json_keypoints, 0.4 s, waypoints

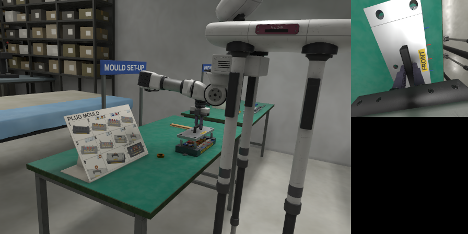R 428 -259 136, 1 1 -100, -100 -1 -1, 18. Base. Camera -156 1115 523, 47 -86 -22, -87 -49 6
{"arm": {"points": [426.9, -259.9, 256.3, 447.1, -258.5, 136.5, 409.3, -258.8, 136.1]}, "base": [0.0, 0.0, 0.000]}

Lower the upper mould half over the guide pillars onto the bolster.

{"arm": {"points": [421.5, -259.6, 245.2, 431.6, -258.3, 125.2, 411.6, -258.5, 125.2]}, "base": [0.0, -0.2, 0.000]}
